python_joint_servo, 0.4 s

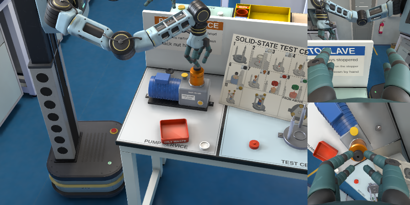R joints 67 26 -45 64 -126 108 159, 595 -249 1025, 0 0 -100, 73 68 0, 20, tips 19 -18 131, 19 18 130, -19 18 130, -19 -17 130. L joints 24 27 -9 92 116 -95 20, 440 110 1093, -22 -97 -11, -98 22 -1, 112, tips 19 66 131, 19 -66 131, -19 -66 131, -19 66 131. Torso joints 759. Base. Camera 503 -1634 2050, -5 74 -67, 100 3 -5
right.servo_j([1.168, 0.462, -0.781, 1.108, -2.192, 1.892, 2.782])
right.gripper.move(0.020)
right.move_thumb(0.019, -0.018, 0.131)
right.move_index(0.019, 0.018, 0.130)
right.move_middle(-0.019, 0.018, 0.130)
right.move_ring(-0.019, -0.017, 0.130)
left.servo_j([0.411, 0.478, -0.159, 1.602, 2.028, -1.659, 0.346])
left.gripper.move(0.112)
left.move_thumb(0.019, 0.066, 0.131)
left.move_index(0.019, -0.066, 0.131)
left.move_middle(-0.019, -0.066, 0.131)
left.move_ring(-0.019, 0.066, 0.131)
torso.move(0.759)
base.move(0.000, 0.000, 0.000)

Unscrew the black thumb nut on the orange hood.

right.servo_j([1.116, 0.469, -0.793, 1.110, -2.202, 1.836, 2.781])
right.gripper.move(0.022)
right.move_thumb(0.019, -0.019, 0.131)
right.move_index(0.019, 0.019, 0.131)
right.move_middle(-0.019, 0.019, 0.131)
right.move_ring(-0.019, -0.019, 0.131)
